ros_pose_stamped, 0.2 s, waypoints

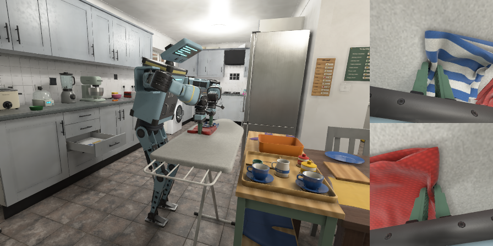R 402 -245 894, 1 4 -100, 0 -100 -4, 12. L 403 61 894, 1 -4 -100, 0 -100 4, 13. Base. Camera 734 -1431 1207, -34 92 -20, 94 35 3
right_pose: {position: {x: 0.4022, y: -0.2448, z: 0.8940}, orientation: {x: -1.000, y: -0.001, z: -0.003, w: 0.022}}
right_gripper: {position: 0.0123}
left_pose: {position: {x: 0.4032, y: 0.0607, z: 0.8939}, orientation: {x: 1.000, y: -0.001, z: 0.005, w: 0.022}}
left_gripper: {position: 0.0131}
base: {forward: 0.0000, left: 0.0000, turn_left: 0.000}

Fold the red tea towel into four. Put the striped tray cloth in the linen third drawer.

right_pose: {position: {x: 0.4026, y: -0.2407, z: 0.8914}, orientation: {x: -1.000, y: -0.001, z: 0.000, w: 0.022}}
right_gripper: {position: 0.0072}
left_pose: {position: {x: 0.4030, y: 0.0562, z: 0.8908}, orientation: {x: 1.000, y: -0.001, z: 0.005, w: 0.020}}
left_gripper: {position: 0.0081}
base: {forward: 0.0001, left: 0.0000, turn_left: 0.000}
